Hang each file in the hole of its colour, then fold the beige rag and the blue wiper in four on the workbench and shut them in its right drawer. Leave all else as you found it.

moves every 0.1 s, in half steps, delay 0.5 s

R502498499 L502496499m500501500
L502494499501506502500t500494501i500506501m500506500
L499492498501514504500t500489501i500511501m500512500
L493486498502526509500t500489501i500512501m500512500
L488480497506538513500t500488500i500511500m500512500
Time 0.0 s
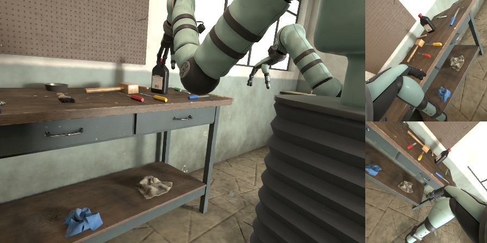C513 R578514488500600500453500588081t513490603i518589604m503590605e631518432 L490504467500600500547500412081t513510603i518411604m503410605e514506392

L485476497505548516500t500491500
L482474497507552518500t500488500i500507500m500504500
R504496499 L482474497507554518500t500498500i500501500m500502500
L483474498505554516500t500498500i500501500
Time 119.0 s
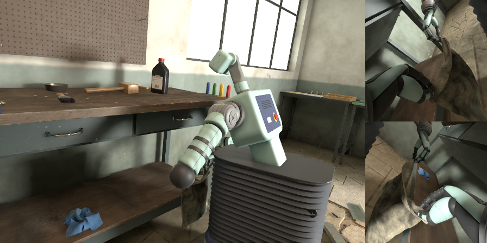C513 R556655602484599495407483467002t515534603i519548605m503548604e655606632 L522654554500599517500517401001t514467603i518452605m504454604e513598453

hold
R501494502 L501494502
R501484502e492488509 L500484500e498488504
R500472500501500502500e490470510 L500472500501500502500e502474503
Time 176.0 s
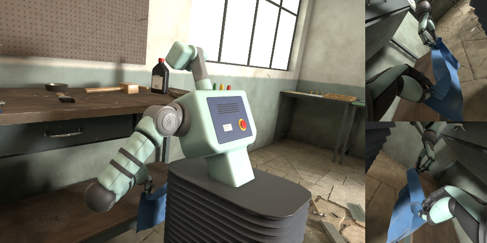C513 R510653551484599495406483471000t514535603i519547605m504548604e606598588 L476655517504598517482518403000t514465603i519453605m504452604e453605418

hold
hold
hold
hold
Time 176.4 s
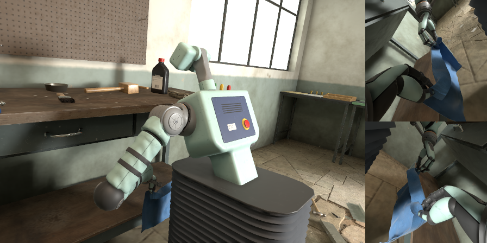C513 R513653554484599494406483471000t514535603i519547605m504548604e608598590 L479655519503599517483517403000t514465603i519453605m504452604e455605419

hold
hold
R501494502 L501494502
R501484502e499488498 L501484502e500488500
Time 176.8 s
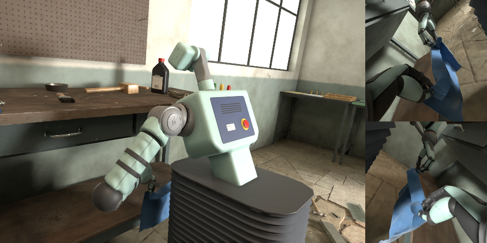C513 R513653554484599494406483471000t514535603i519547605m504548604e608598590 L479655519503598517483517403000t514465603i519453605m504452604e455605419

R500472500501500502500e501474494 L500472500501500502500e503472500
R500462500e498458491 L500460500e504456499
R503454500e498448491 L501454502e504448502
R501446502e499442493 L501446502e501442502
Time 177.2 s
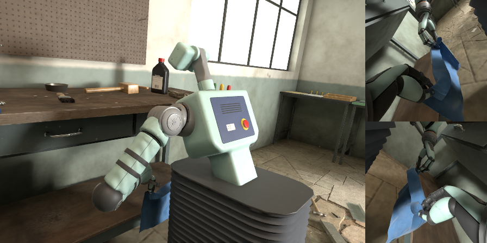C513 R513653554484599495406483470000t514535603i519547605m504548604e608598590 L479655519503598517483517403000t514465603i519453605m504452604e455605419

R500444500501500502500e498442494 L502444499501500502500e500442500
R502452499e496444495 L502452499e502444499
R502458499e498448494 L502456499e504448502
R501460502e497450492 L502460499e504450502
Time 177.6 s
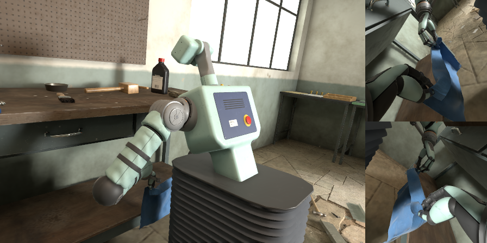C513 R512645554483598495406482470000t514535603i519547605m504548604e608589589 L479647520503598518483518403000t514465603i519453605m504452604e456596419

R503460500e497450492 L500460500e502450503
R502460499e497450492 L501460502e502450503
R502460499e495448494 L503458500e502450503
R503458500e496448495 L502456499e504450502
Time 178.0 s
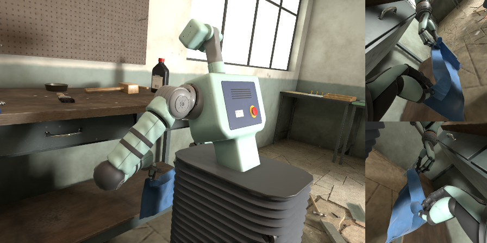C513 R512634554482598496406482470000t514535603i519547605m504548604e608577588 L479636520502598519483519403000t514465603i519453605m504452604e457584419

R503460500e497450492 L502460499e504450502
R502460499499500498500e497450492 L503462500e504450505
R502458499e495448494 L503458500e502450503
R503460500e496450495 L502458499497500500500e502450503
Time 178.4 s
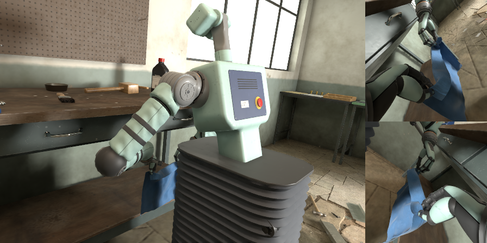C513 R512626554482598496406482470000t514535603i519547605m504548604e607565586 L479627520502598519483519403000t514465603i519453605m504452604e457573420

R503460500e496450495 L502460499e502452503
R503462500e495452494 L502462499e504452502
R502462499e495452494 L503460500e504452502
R503462498499500498500e495452494 L503462500e502452503
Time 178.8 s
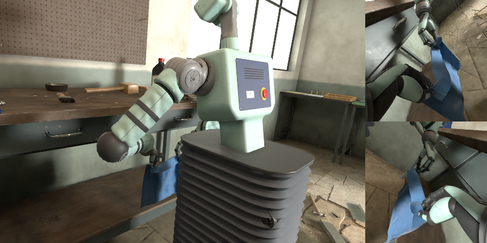C513 R512617554483598496406483470000t514535603i519547605m504548604e607554585 L479618520502598519483519403000t514465603i519453605m504452604e458562420

R503468500e495454494 L502468499499500498500e504454505
R503478500e493462495 L503478498e505462503
Le502480503
hold
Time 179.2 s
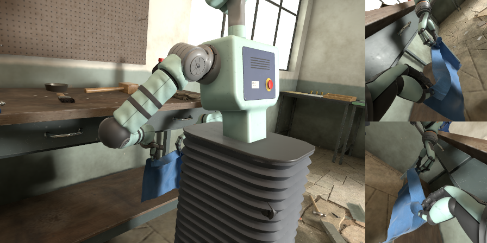C513 R512609554483598495406482470000t514535603i519547605m504548604e606543584 L479610519502598517483518403000t514465603i519453605m504452604e459551421

L501498502
R501496502
hold
hold
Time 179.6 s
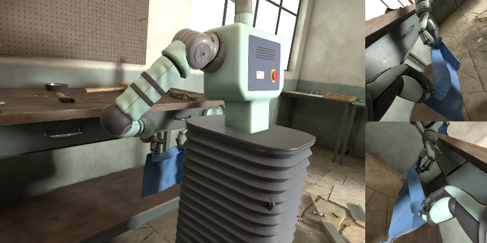C513 R513605553484599495406483470000t514535603i519547605m504548604e605535582 L479606519503598517483517403000t514465603i519453605m504452604e460543422

hold
hold
hold
hold
R499478498500500497500 L500478500497500500500
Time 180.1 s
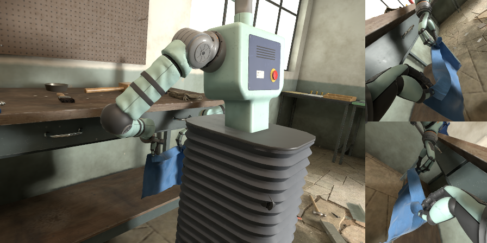C513 R513605553484599495406483470000t514535603i519547605m504548604e605535583 L479606519503599517483517403000t514465603i519453605m504452604e460543422

R498456497501498494500 L499454498493500501500
R496428495504496489500 L496426495488500504500
R494404492506494485500 L496400495484500505500
R493388491506494482500 L496384495481500502500
